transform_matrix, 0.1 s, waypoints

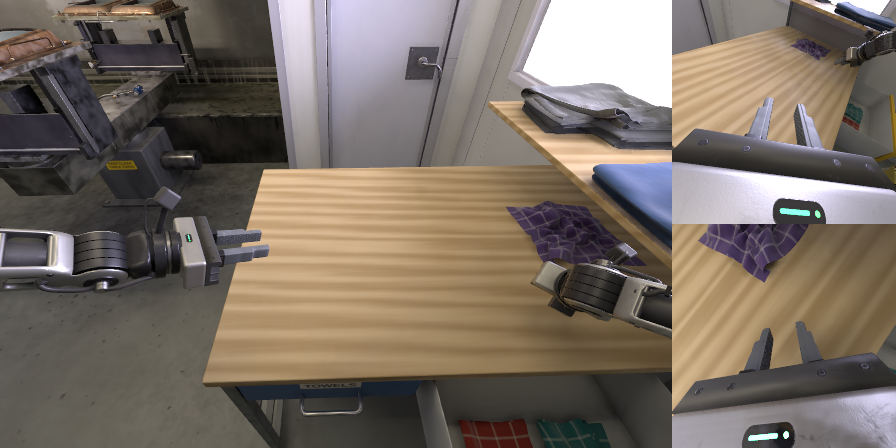R 452 -459 869, 49 -46 -74, -68 -73 0, 33. L 456 135 1005, 46 -82 -35, -87 -49 0, 31. Base. Head 0 43. Camera 123 0 1361, 73 0 -68, 0 -100 0
right matrix: 0.541 -0.682 0.492 0.452 -0.506 -0.731 -0.457 -0.459 0.671 -0.002 -0.741 0.869; gripper: 0.033
left matrix: 0.168 -0.870 0.464 0.456 -0.304 -0.493 -0.815 0.135 0.938 -0.004 -0.347 1.005; gripper: 0.031
base: 0.000 0.000 0.000
head: -0.002 0.750

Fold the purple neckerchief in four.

right matrix: 0.516 -0.717 0.468 0.477 -0.534 -0.697 -0.479 -0.470 0.670 -0.003 -0.742 0.868
left matrix: 0.168 -0.870 0.463 0.456 -0.304 -0.492 -0.816 0.133 0.938 -0.004 -0.347 1.005
base: 0.000 0.000 -0.001
